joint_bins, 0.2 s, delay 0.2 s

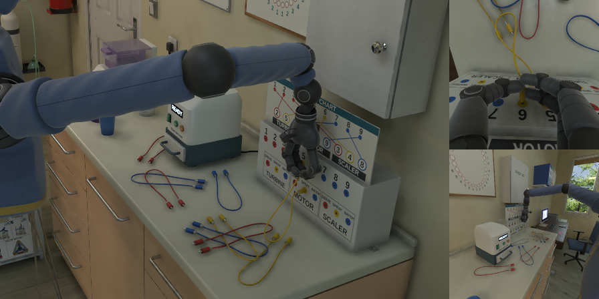R joints 118 37 -122 86 -75 21 35, 882 -328 1062, 5 2 -100, -19 98 1, 0, tips 0 -13 160, 15 2 160, -15 12 161. Torso joints 685. Base. Camera 79 -1747 1909, 33 84 -44, 94 -34 5

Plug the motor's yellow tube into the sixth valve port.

127 127 128 127 128 128 127 0 128 128 128 128 128 128 128 128 128 128 128 128 128
